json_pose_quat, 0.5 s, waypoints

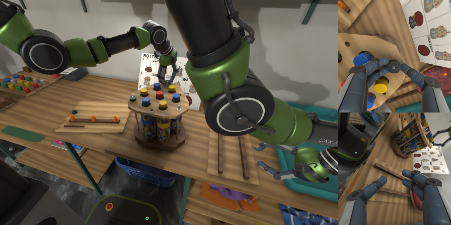R 231 -566 178, 41 74 -54, 63 19 75, 32, tips 0 -25 145, 12 24 147, -12 24 147. L 531 -176 239, 0 0 -100, 84 -55 0, 23, tips 0 21 145, 12 -20 146, -12 -19 146. Base. Camera -124 -343 604, 74 18 -64, 24 -97 0
{"right": {"position": [0.231, -0.566, 0.178], "rotation": [0.006, 0.415, 0.772, 0.482], "gripper": 0.032, "thumb": [0.000, -0.025, 0.145], "index": [0.012, 0.024, 0.147], "middle": [-0.012, 0.024, 0.147]}, "left": {"position": [0.531, -0.176, 0.239], "rotation": [0.001, 0.880, 0.475, -0.001], "gripper": 0.023, "thumb": [0.000, 0.021, 0.145], "index": [0.012, -0.020, 0.146], "middle": [-0.012, -0.019, 0.146]}, "base": [0.000, 0.000, 0.000]}

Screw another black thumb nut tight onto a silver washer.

{"right": {"gripper": 0.031, "thumb": [0.000, -0.024, 0.146]}, "left": {"position": [0.532, -0.175, 0.239], "rotation": [0.002, 0.831, 0.556, -0.002], "gripper": 0.029, "thumb": [0.000, 0.023, 0.145], "index": [0.012, -0.023, 0.146], "middle": [-0.012, -0.022, 0.146]}}
